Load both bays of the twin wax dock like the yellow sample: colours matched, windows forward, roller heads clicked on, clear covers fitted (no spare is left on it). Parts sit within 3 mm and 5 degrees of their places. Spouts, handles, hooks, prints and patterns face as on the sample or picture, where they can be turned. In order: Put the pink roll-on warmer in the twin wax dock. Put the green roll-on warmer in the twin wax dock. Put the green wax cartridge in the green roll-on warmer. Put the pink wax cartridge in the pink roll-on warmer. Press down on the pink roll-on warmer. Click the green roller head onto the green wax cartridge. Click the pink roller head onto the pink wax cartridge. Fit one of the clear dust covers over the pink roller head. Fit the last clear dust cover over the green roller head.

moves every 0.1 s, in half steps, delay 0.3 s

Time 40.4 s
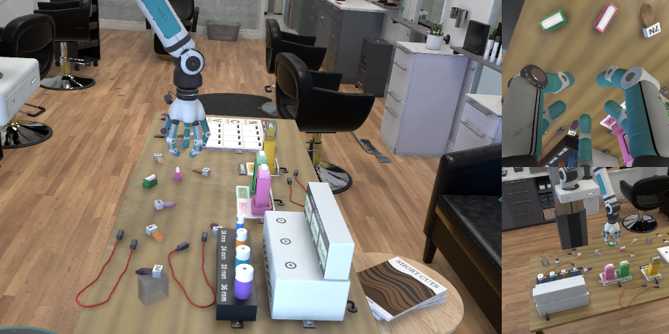C524 R457643589499600500596501471055t500464646i534489646m521529646r479528646l466489646e402498562

R434560518500516500500
R456562512500516498500
R474550504500512500500
R489532501502508500500
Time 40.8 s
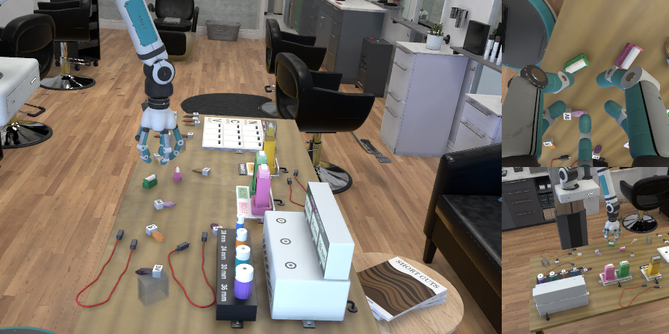C524 R439654595500600499591500460055t500464646i534489646m521529646r479528646l466489646e400500570

R496514499
R499504498500502500500
hold
hold
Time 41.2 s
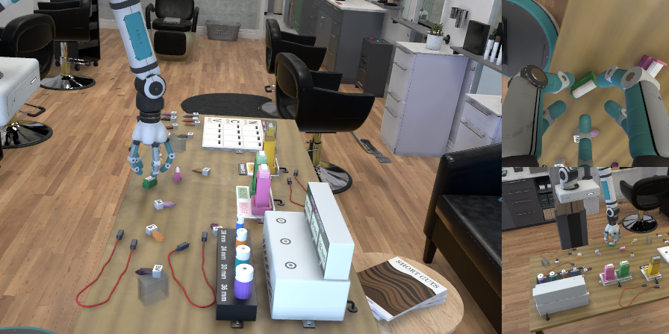C524 R436663596500600500589500453055t500464646i534489646m521529646r479528646l466489646e403506574

R497506495
R498518493
R500532494
R499538496
